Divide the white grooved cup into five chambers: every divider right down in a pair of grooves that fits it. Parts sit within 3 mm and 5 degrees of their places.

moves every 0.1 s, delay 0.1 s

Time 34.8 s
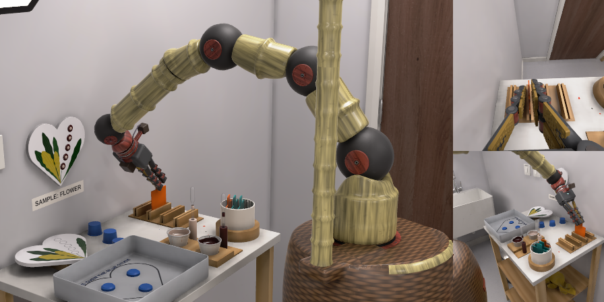C516 R448671754538571559584500446012e500561674

hold
hold
hold
hold
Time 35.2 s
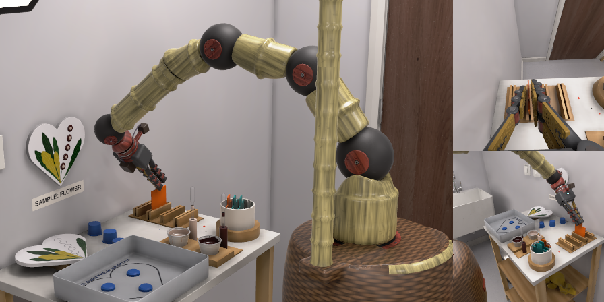C516 R448671754538571559584500446004e500561674

hold
hold
hold
hold
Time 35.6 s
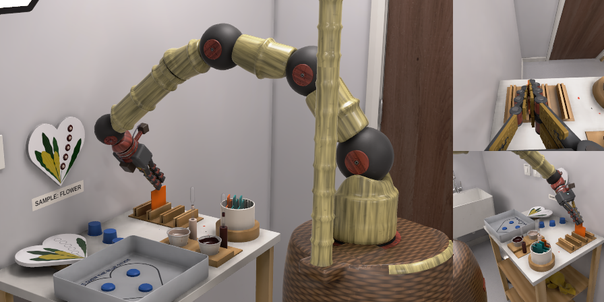C516 R448671754538571559584500446002e500561674

hold
R501491500
R501482500
R501466500
R503454499
R510448495501499501500
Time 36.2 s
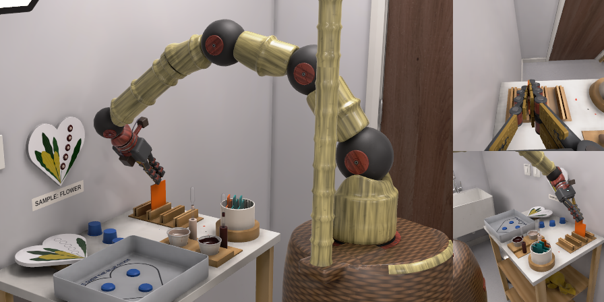C516 R448662754538571559584500446002e503554672

R519449490500498500500
R530457484500496499500
R540467480500494499500
R547479476500493500500
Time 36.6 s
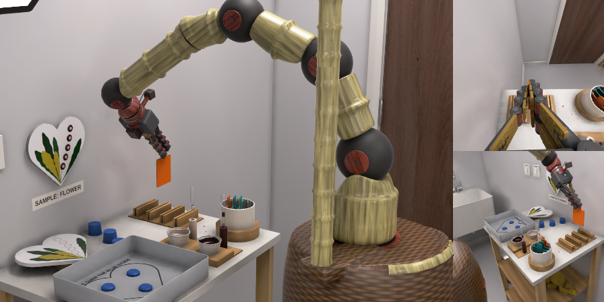C516 R457643749534571561587501451002e518538665

R550485475499493500500
R551492474499493499500
R551496474500493499500
R551499473500493499500
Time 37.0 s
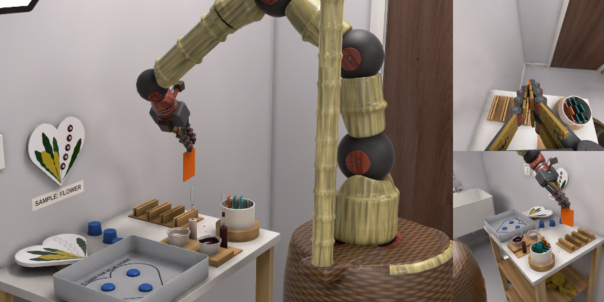C516 R475638740527571565592501460002e533528657

R551499473499493499500
R551500474499493500500
R550502475499493500500
R546504477499494499500
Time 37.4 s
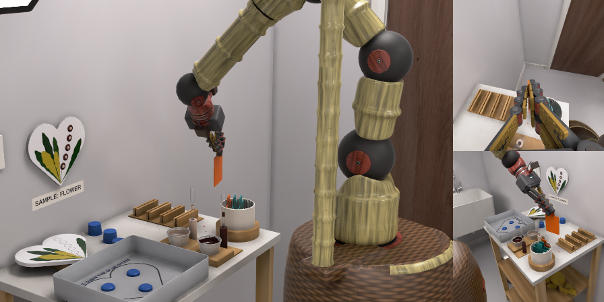C516 R499638727519571568596501472002e559519644

R538505480499495499500
R526505487500497499500
R515505493
R507503497500500500500
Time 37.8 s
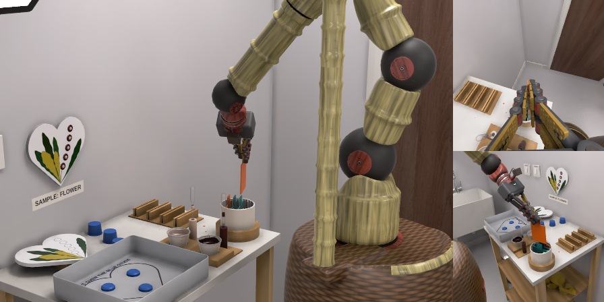C516 R513641720515571569598500479002e568518640

hold
hold
hold
hold
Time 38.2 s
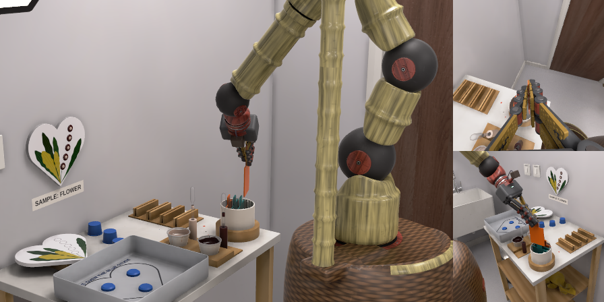C516 R514642719515571569598500479002e569518639

R502502499499500500500
R503507498
R502512498
R502514499
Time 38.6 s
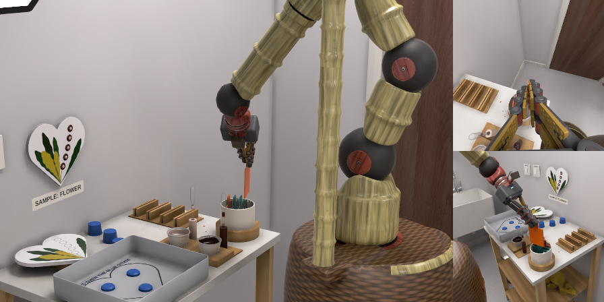C516 R514644719515571568598500479002e567519640

R502513500
R502510500
R502510499
R501510499
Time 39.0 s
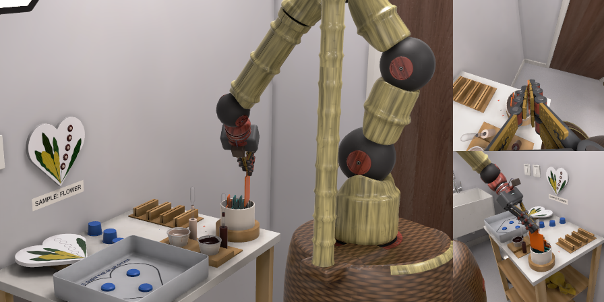C516 R514650719515571568598500479002e564521642

R501514500
R502519499
R502525500
R502528500
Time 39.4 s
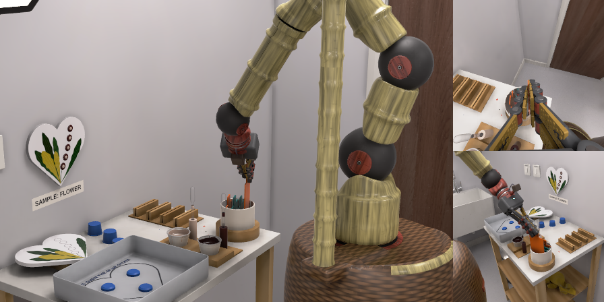C516 R514655719515571569598500479002e560523644

R502524500
R502518499
R502510499
hold
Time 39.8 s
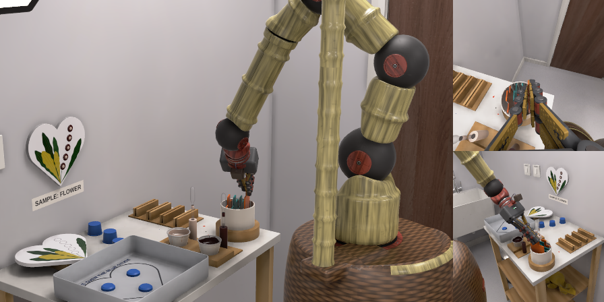C516 R514664719515571569598500479002e553527647

hold
hold
R502501500499500500510
hold
R502497500
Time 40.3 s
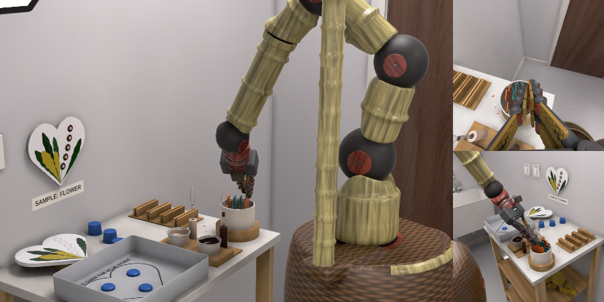C516 R514665719515571569598500479002e553527647

R502489500
R502480500499497501504
R501476500500493501500
R501479501500488500500
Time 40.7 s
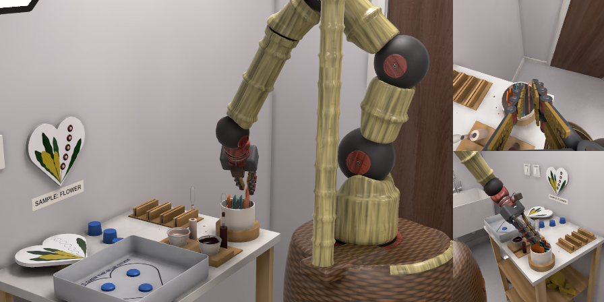C516 R514660719512572569598500482016e560524644

R499485504500483500500
R497492506500481500500
R497498506500481500500
R498505504500483500500
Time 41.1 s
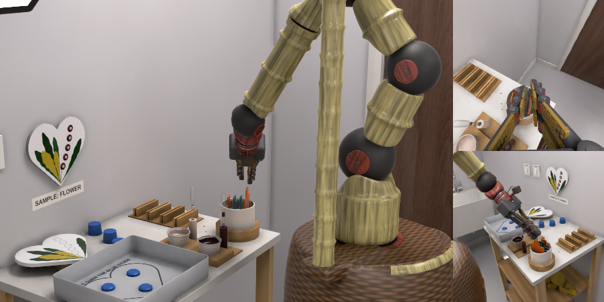C516 R513655720498571570600500503008e568522641

R501511501500487500500
R502514499500493501500
R501513499500497501500
R502515498
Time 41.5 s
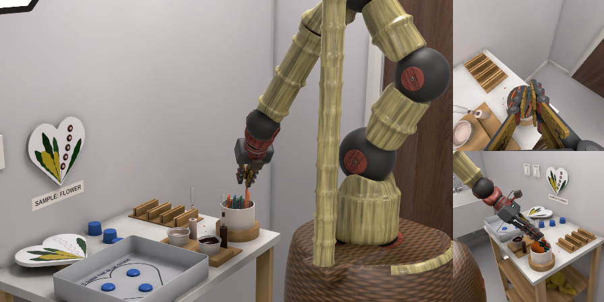C516 R512659722484571568598500522008e573526639

R501515499
R501515500
R502512500
R502509499
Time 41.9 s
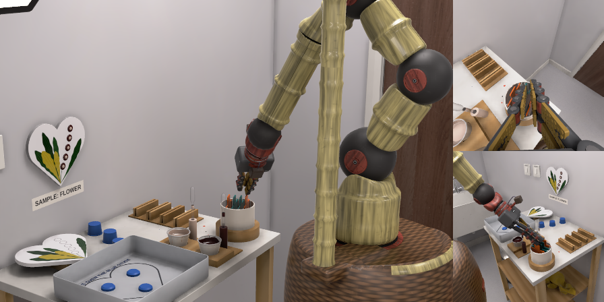C516 R512665722484571568597500523008e570529641

R502506499
hold
hold
R502502499
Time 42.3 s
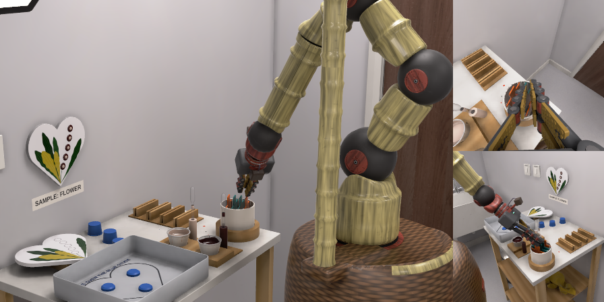C516 R512665722484571569597500523008e570530641

R502496499499500500540
R502485498499500500540
R502472496500501500540
R504464488500501500540e525484481
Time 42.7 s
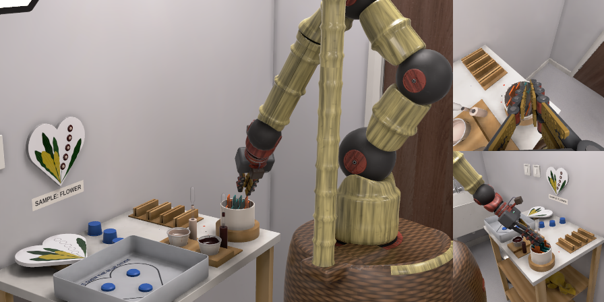C516 R512661721484571568597500523008e573526638

R506463480500500500540
R507467477500500501540
R506475479500500500540
R504484485
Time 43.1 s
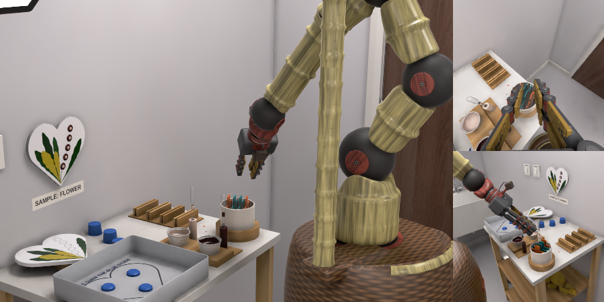C516 R515647713484571568597500523032e586520630

R503491490
R502496495499501500500
hold
R502498500
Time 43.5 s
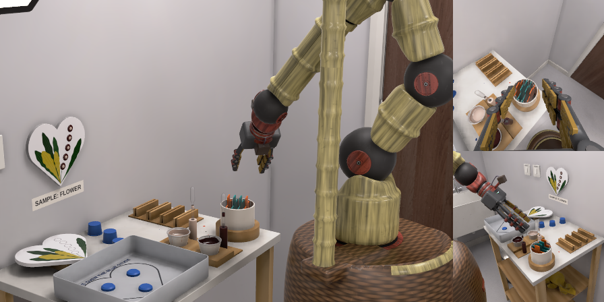C516 R515644709484571568597500523060e588519629

hold
hold
hold
hold
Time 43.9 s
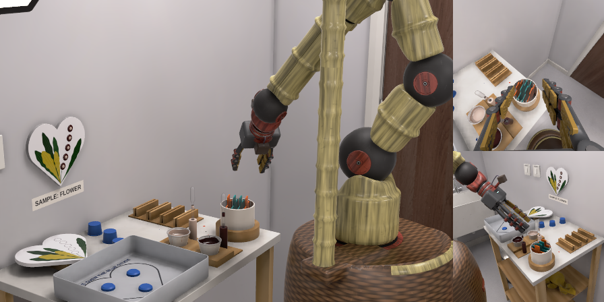C516 R515644709485572568597500522060e588518629

hold
hold
hold
hold
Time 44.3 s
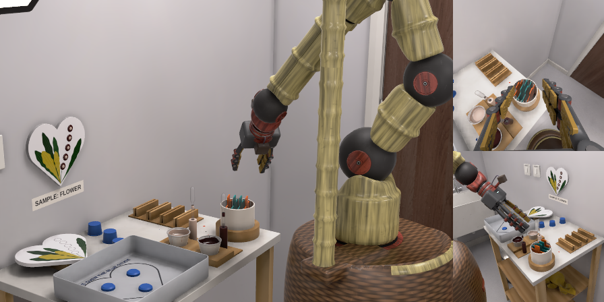C516 R515644709485572568597500522060e588518629

hold
hold
hold
hold
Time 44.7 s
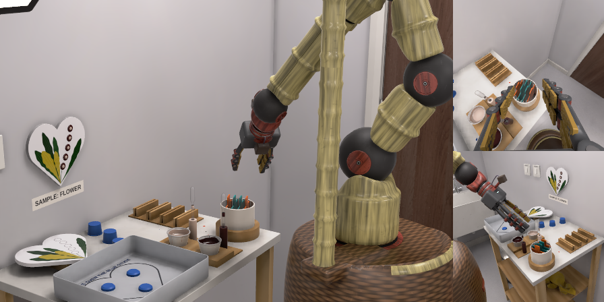C516 R515644709485572568597500522060e588518629

done
